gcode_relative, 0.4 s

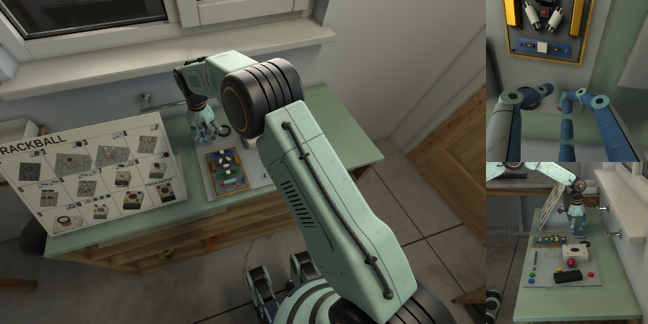R 592 170 56, -2 0 -100, 37 93 -1, 19, tips 0 -32 146, 9 4 147, -8 5 147. Base. Head -17 57. Camera 46 189 698, 52 -16 -84, -30 -95 0

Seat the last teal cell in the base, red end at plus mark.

G91 G1 X29.8 Y6.7 Z-14.8 A-0.1 B0.2 C11.0 S18.8
